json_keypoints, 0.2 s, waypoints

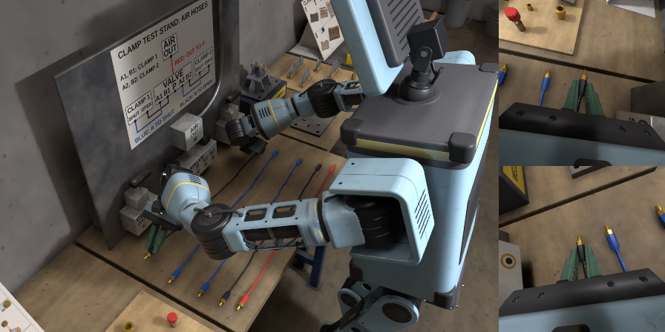R 547 -258 16, -7 -65 -75, -99 10 0, 14. L 557 335 66, 0 66 -75, 100 -1 -1, 14. Base. Camera -71 878 1082, 38 -64 -67, -86 -51 1
{"right": {"points": [555.5, -179.3, 106.5, 564.3, -259.4, 15.9, 530.3, -255.9, 15.9]}, "left": {"points": [557.1, 255.6, 156.6, 574.0, 334.4, 66.0, 540.3, 334.7, 66.3]}, "base": [0.0, 0.0, 0.000]}

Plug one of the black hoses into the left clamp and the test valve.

{"right": {"points": [555.4, -179.6, 109.7, 557.0, -259.2, 19.4, 537.1, -257.2, 19.4]}, "left": {"points": [557.4, 255.6, 156.2, 567.1, 334.4, 65.7, 547.1, 334.5, 65.9]}, "base": [0.1, 0.1, 0.000]}
